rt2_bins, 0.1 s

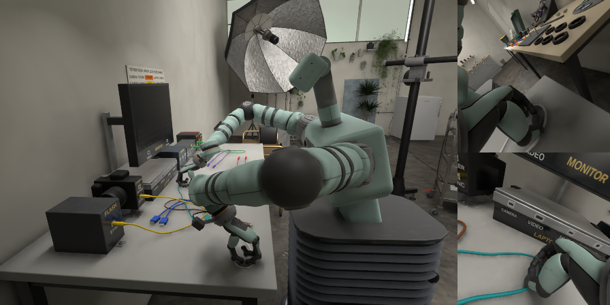R 643 -113 -3, 6 34 -94, 98 -17 0, 0, tips 15 34 90, 16 46 91, 6 36 61. L 368 321 -3, 1 13 -99, 100 -8 0, 0, tips 15 -32 90, 15 -47 91, 5 -36 63. Base. Camera 341 824 423, 11 -96 -27, -99 -11 -2

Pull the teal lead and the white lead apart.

0 129 126 128 128 128 128 253 128 128 128 128 128 128 128 128 128 127 131 128 128 128 128 254 128 128 128 128 128 128 128 128 128 128 128 128
